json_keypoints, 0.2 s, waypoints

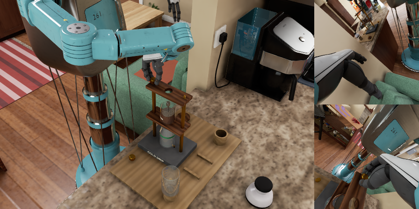R 407 -171 329, 0 0 -100, -92 38 0, 20, tips 15 30 125, 21 65 126, 4 64 126. L 200 510 244, 0 0 -100, -64 77 0, 96, tips 15 12 123, 21 -106 124, 4 -106 125. Base. Camera 772 -912 938, -32 68 -66, 91 42 -1
{"right": {"points": [406.9, -170.6, 448.7, 425.1, -178.3, 328.7, 388.3, -163.1, 328.8], "thumb": [15.0, 29.7, 124.9], "index": [21.0, 64.6, 126.0], "middle": [4.2, 64.3, 126.2]}, "left": {"points": [200.2, 509.5, 363.8, 162.8, 554.1, 243.9, 237.3, 465.2, 243.7], "thumb": [15.2, 12.0, 123.1], "index": [21.2, -105.7, 124.2], "middle": [4.1, -106.2, 125.3]}, "base": [0.0, 0.0, 0.000]}

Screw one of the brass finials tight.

{"right": {"points": [407.3, -171.5, 448.7, 417.8, -177.9, 328.7, 396.4, -165.3, 328.8], "thumb": [16.0, 33.7, 122.9], "index": [21.0, 62.6, 124.0], "middle": [4.2, 63.3, 124.2]}, "left": {"points": [200.3, 509.5, 363.7, 162.9, 554.1, 243.9, 237.4, 465.2, 243.6]}, "base": [0.0, -0.1, 0.000]}
